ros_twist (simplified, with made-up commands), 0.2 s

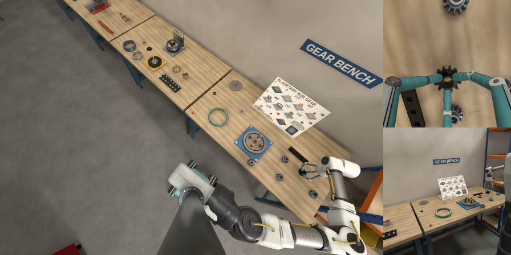R 554 -565 73, 1 0 -100, -61 79 -1, 22, tips 0 -16 198, 16 8 199, -16 10 199. Base. Camera 22 20 1123, 29 23 -93, 60 -80 -1

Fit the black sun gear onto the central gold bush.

twist: {linear: {x: 0.003, y: 0.225, z: 0.075}, angular: {x: 0.00, y: 0.00, z: 0.00}}
gripper: {position: 0.007}
thumb: {thumb_x: 0.000, thumb_y: 0.000, thumb_z: 0.000}
index: {index_x: 0.000, index_y: 0.000, index_z: 0.000}
middle: {middle_x: 0.000, middle_y: 0.000, middle_z: 0.000}
cmd_vel: {linear: {x: 0.000, y: 0.000}, angular: {z: 0.00}}
